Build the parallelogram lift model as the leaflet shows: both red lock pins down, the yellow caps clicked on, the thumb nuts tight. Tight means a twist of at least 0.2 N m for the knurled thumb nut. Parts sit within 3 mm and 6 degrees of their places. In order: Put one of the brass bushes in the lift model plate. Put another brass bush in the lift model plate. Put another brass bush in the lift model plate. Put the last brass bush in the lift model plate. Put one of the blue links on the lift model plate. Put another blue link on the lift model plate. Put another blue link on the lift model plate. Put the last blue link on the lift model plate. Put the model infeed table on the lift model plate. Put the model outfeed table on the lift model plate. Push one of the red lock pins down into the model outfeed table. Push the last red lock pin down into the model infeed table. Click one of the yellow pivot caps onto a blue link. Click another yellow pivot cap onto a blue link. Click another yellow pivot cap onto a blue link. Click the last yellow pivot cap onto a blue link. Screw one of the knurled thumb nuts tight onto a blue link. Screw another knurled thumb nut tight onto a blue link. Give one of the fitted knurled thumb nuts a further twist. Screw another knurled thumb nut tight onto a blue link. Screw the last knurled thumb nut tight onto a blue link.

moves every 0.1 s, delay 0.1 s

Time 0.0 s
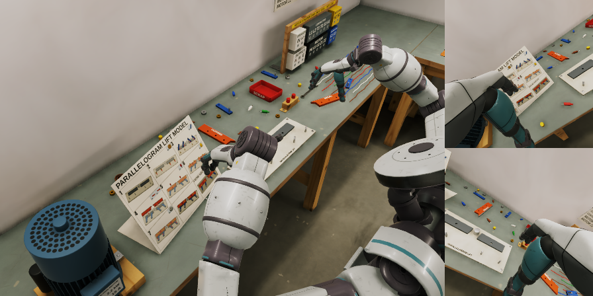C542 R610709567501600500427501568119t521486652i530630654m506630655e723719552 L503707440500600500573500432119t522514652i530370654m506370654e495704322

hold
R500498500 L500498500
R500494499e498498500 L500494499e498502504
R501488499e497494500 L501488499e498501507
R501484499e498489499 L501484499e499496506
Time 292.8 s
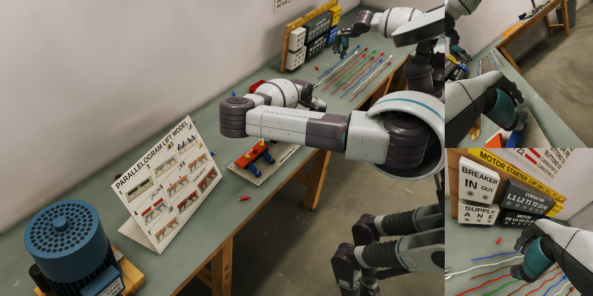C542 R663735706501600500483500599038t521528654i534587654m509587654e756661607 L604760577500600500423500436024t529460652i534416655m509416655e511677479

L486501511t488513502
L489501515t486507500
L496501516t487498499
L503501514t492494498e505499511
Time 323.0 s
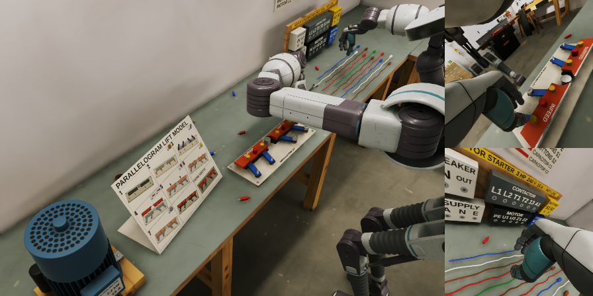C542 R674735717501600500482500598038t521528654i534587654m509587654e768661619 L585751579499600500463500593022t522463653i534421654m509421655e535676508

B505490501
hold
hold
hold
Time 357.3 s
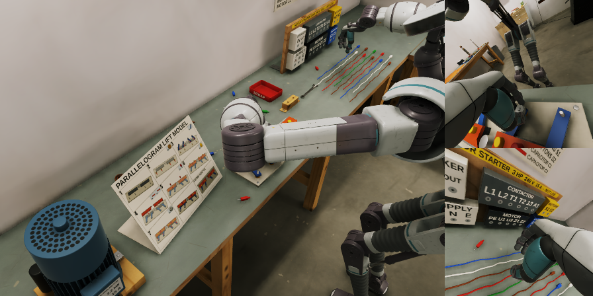C542 R675735723502600500482500598038t521528654i534587654m509587654e769660625 L551761523500600501402499522016t523461653i534423654m508425653e514664432

L501500499499546501500
L501500498499546501500t498475491i498513496e500492541
L500500497499546501500t497474490i497515495m500508496
L499500497499546501500e502490533
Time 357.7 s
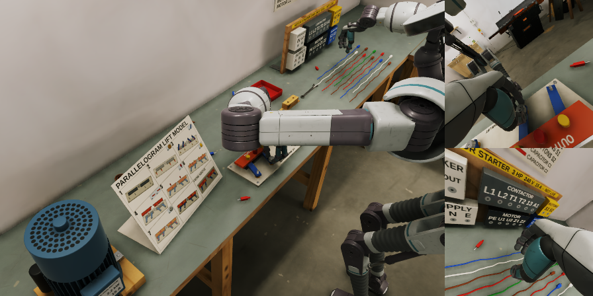C542 R675735723501600500482500598038t521528654i534587654m509587654e769660625 L552761523500600501436499577015t526460653i534422654m508427653e513662449

L499500497499540501500
L498500497499531501500t492473489i498517494m501505497
L497499497499518501500t490473489m501503498
L497499497499508501500t488473490i498518494
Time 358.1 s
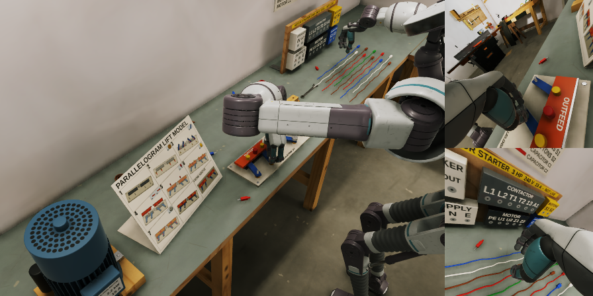C542 R675736723501600500482500598038t521528654i534587654m509587654e769660625 L552761523500600501485499599013t531459652i533421654m507431652e514660460

L496499497t492474490m501501499
hold
Lt495480493i498514496m501500500
L496498497t498492498i499505499
L496497497t501500500i500499500m500499500
L496495497t501500500
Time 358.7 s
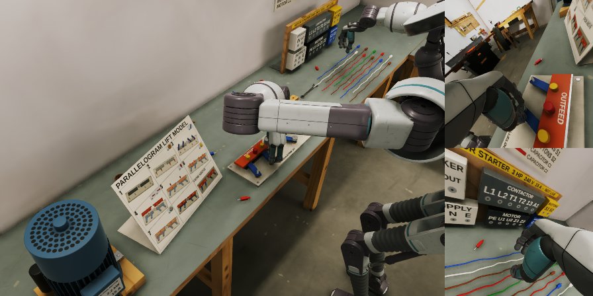C542 R675735723501600500482500598038t521528654i534587654m509587654e769660625 L553761523500600500491500600014t524460652i534420655m507431652e514659461

L496493498500500500500t501499500i500499500m500499500
L498493499500492500500t500499499i500498500e500495497
L499496500500481501500t500501499i500497500m500498499e499498492
L499498501500469501500t499505500i500495500m500492500e498503483
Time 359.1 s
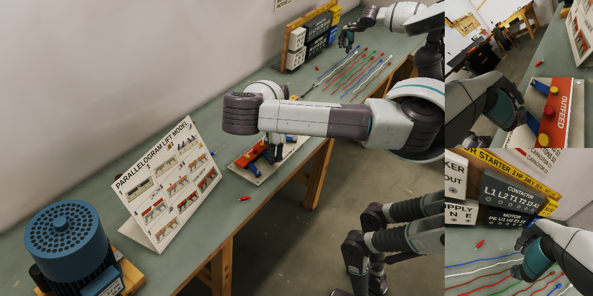C542 R675735723501600500482500598038t521528654i534587654m509587654e769660625 L552759522500600500487500599018t524462653i534419655m507428652e514658459

L499499501500460500500t498505500i500497500m501489501
L499500500500455500500t498504501i500499500m501491502e498507468
L499500499500455500500i500501500m501495502
L499500500501462499500
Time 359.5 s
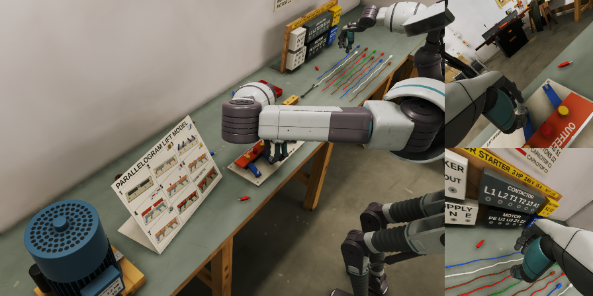C542 R675735723501600500482500598038t521528654i534587654m509587654e769661625 L552759523499600499439500580029t523467653i534415655m508418653e513660451

L499500500501470499500t499500500e501505473
L499502500501482500500t499500500
L500504500
L500506500
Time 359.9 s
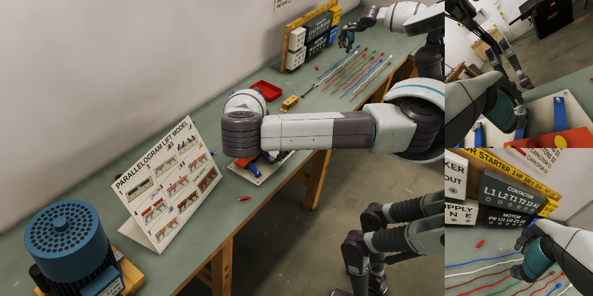C542 R675735723501600500482500598038t521528654i534587654m509587654e769660625 L551759523499600499412499547031t522468653i534416655m509417654e513662440

L500505500t500498500i500501500m501501500
Lt500495500i500505500m501504500
Lt500495500m500505500
L500500500t500495500i500505500m500505500
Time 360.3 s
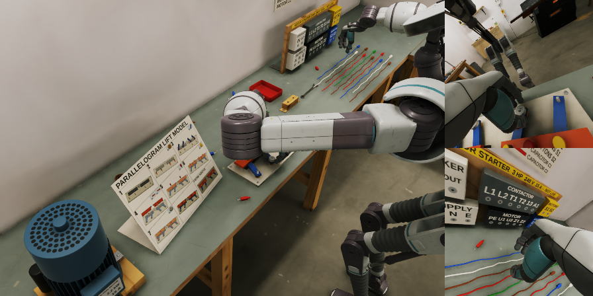C542 R675735723501600500482500598038t521528654i534587654m509587654e769660625 L552761523499600500411499546028t522466653i534418655m509418654e513663440

Lt499500500i500505500m500505500
Lt500497499i500501500m500501500
Lt501483495i499507498m499506497
Lt503469489i498512495m499511494
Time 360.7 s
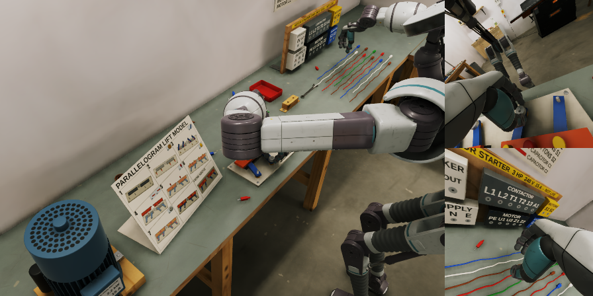C542 R675735723501600500482500598038t521528654i534587654m509587654e769660625 L552761523499600500411499546020t522463653i534423655m509423654e513663440

Lt504466486i498515494m499514493
Lt504467487i497516494m499514494
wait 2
Lt503469488
L501500500500501499500t503472489i498514495m500512495
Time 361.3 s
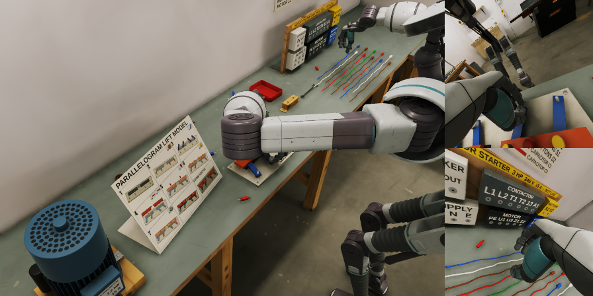C542 R675735723501600500482500598038t521528654i534587654m509587654e769660625 L551761523499600500411499546016t522460652i533423654m508425653e513663440

L501501500499508499500t503473490m500511495
L501501500499517499500t502474491i499513496m500510496e499498517
L501501499500529500500t502475491
L501501499500539500500t500475491e500494533
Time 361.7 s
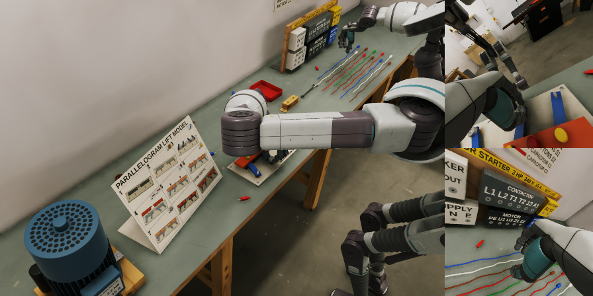C542 R675735723501600500482500598038t521528654i534587654m509587654e769661625 L551761523500600500420500559016t524460653i534423654m508425653e513663443

L501501499499545500500t498476492m500508497
L500501498499546500500e502491534
L499501498499539501500t494477492m501504498
L498501497499531501500t492478492
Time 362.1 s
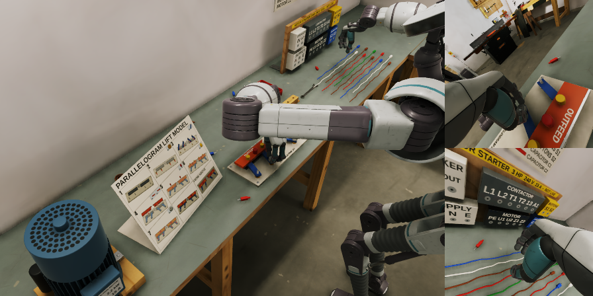C542 R675735723501600500482500598038t521528654i534587654m509587654e769661625 L552761523501600501468500595014t529459653i534421655m508430652e513661456

L497501497499519501500t489480493m501500500
Lt487481493m501498500
Lt487481493i497515495m501497501
Lt494482494i497514495m501496501
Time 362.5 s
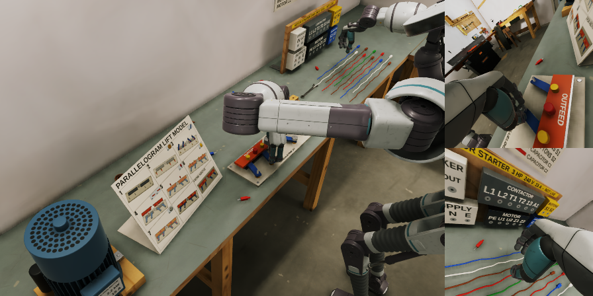C542 R675735723501600500482500598038t521528654i534587654m509587654e769661625 L553761523500600500489500599013t523460653i534421655m508432651e514659461

Lt496486495i498511496m501497501
L496499497t499495499i500505499m500499501
L496498497t501500500i501500500m500499500
L496496498t500501500
L496494498500500500500i500499500m500498500
L497494499500492500500i500498500e499494494
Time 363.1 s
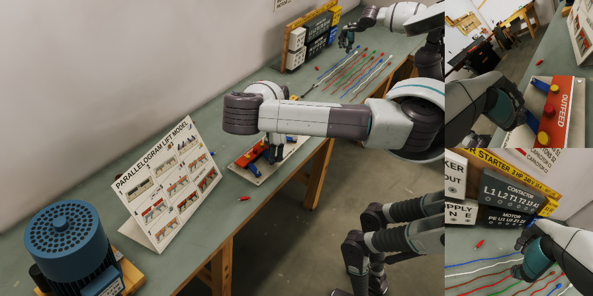C542 R675735723501600500482500598038t521528654i534587654m509587654e769661625 L552760523500600500489500599017t524463653i535421655m507430652e514659460

L498496500500482501500t500501499i500496500m500498499
L499498500500472501500t499505500i500495500m501492500
L499499500500464500500i499497500m501488501e498506476
L499500500500459499500t499504501i499499500m501490503
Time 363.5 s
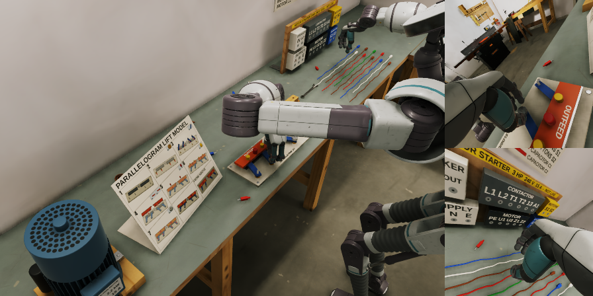C542 R675735723501600500482500598038t521528654i534587654m509587654e769661625 L552759523499600500467500594021t523463652i535417655m508426651e513659456

L499500500500459500500m501495502e499506469
L499500499500465500500t499501500
L499500500501473499500i500501500
L500503500501484499500
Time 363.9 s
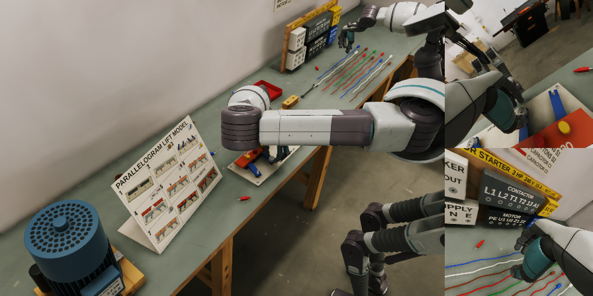C542 R675735723501600500482500598038t521528654i534587654m509587654e769661625 L552759523499600499423500563031t522468653i534416655m509417654e513661445

L500505500e500500494
L500506500
L500504501t500499500i500502500
L500502500500500500500t500496500i500505500m500504500
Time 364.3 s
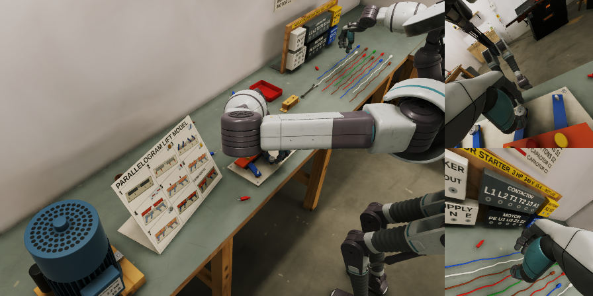C542 R675735723501600500482500598038t521528654i534587654m509587654e769661625 L552760523500600500414500552031t522468653i534416655m509417654e513662442

Li500505500
Lt499496500i500506500m500504500
Lt499497500i500505500m500504500
Lt500501500m500504500
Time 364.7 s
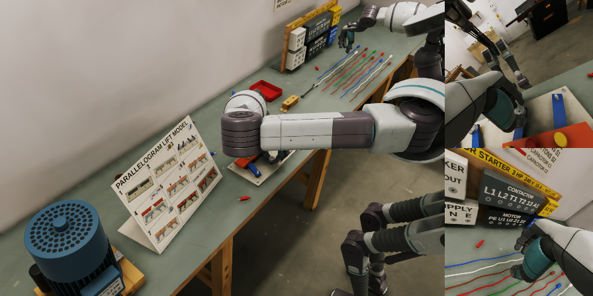C542 R675735723501600500482500598038t521528654i534587654m509587654e769661625 L552761523500600500414500552023t522464653i534422655m509420654e513663442

Lt500496499i499503499m500501500
Lt502483495i498509497m500506497
Lt503470490i497515495m499511495
Lt503467488i497517494m499513494
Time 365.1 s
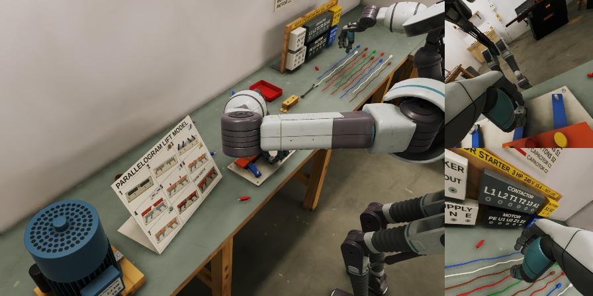C542 R675735723501600500482500598038t521528654i534587654m509587654e769661625 L551761523499600500414500552018t522462653i534424655m509424653e513663442

Li497517493
Li497518493
Lt503471489i498516494m499511495
Lt503473490i498515495m500510496
Lt502475491i498514495m500509496
Lt502477492i497513495m500508496
L501501500500508500500t502479493i497512496m500508497
L501501500500518499500m500507497
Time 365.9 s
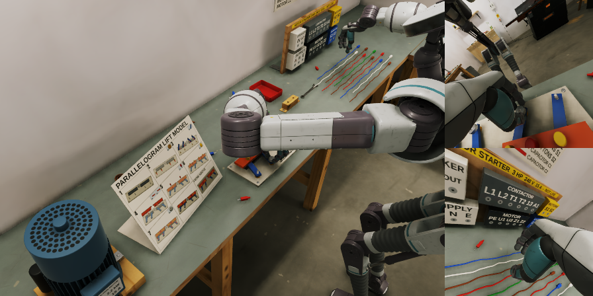C542 R675735723501600500482500598038t521528654i534587654m509587654e769661625 L551761523499600500415499552016t522461652i534424655m509424653e513663441

L501501500499530500500t501479493i498512496e500497527
L501502500499540500500e500493533
L500502499499545500500
L499501499499545500500t496479493i498515495e502491531
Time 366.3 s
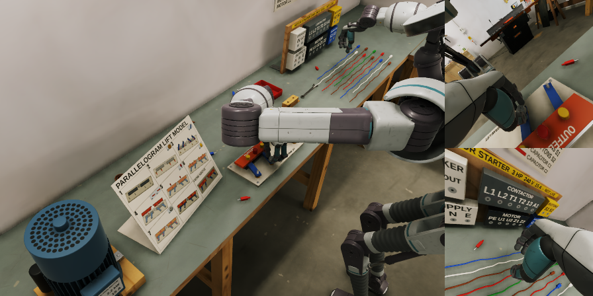C542 R675736723501600500482500598038t521528654i534587654m509587654e769660625 L552761523500600500447500585015t526461652i534423655m508427652e513662451

L498501498499539501500t495478492i498516494
L497500498500530501500t492477492i498518494m500502499
L498501498500518501500
Lt491477491
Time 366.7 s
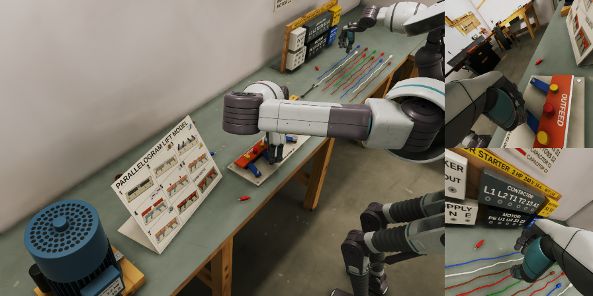C542 R675735723501600500482500598038t521528654i534587654m509587654e769660625 L552761523501600500493500600014t526460652i535423655m508429652e514659460

hold
L497501498499501500500t494479492m501500499
hold
hold
